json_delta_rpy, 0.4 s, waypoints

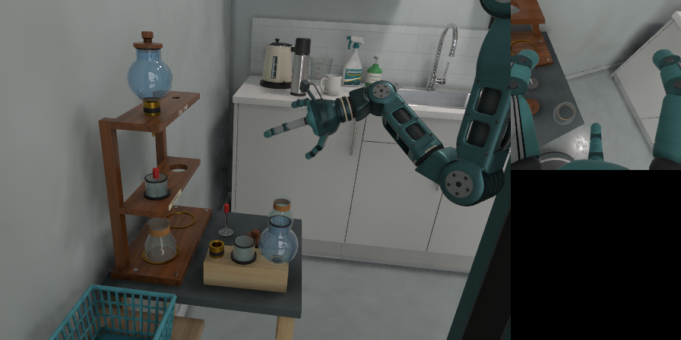R 406 -281 293, 59 -60 -53, -74 -66 -8, 148, tips 0 -84 153, 73 42 153, -73 42 153. Camera 493 678 588, 0 -92 -40, -100 -3 5

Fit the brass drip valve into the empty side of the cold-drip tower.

{"arm": {"position": {"x": 10.2, "y": 13.3, "z": -5.3}, "rotation": {"roll": 2.7, "pitch": 0.1, "yaw": -0.5}, "grip": 0.89, "thumb": {"thumb_x": 0.0, "thumb_y": 12.0, "thumb_z": 0.0}, "index": {"index_x": -10.0, "index_y": -6.0, "index_z": 0.0}, "middle": {"middle_x": 10.0, "middle_y": -6.0, "middle_z": 0.0}}}
